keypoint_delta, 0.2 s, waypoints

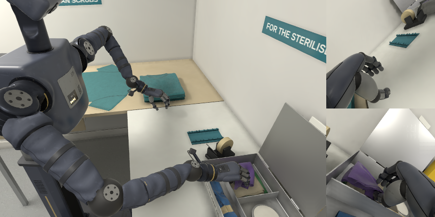R 283 701 545, 56 83 8, 82 -56 12, 20, tips 15 29 124, 21 64 125, 4 65 125, -13 65 122, -27 66 110. L -17 691 1040, 37 93 -9, -90 38 21, 45, tips 15 -17 124, 21 -77 126, 3 -77 125, -12 -77 121, -28 -80 109. Base. Camera 1611, -1 56 83, 100 1 0

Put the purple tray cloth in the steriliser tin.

R501496501491506498499503499t500499500i500500500m500500500r500501499l500499500 L500500500504498499496502501t500499500i500500500m500500500r500500500l500500500 B500500500
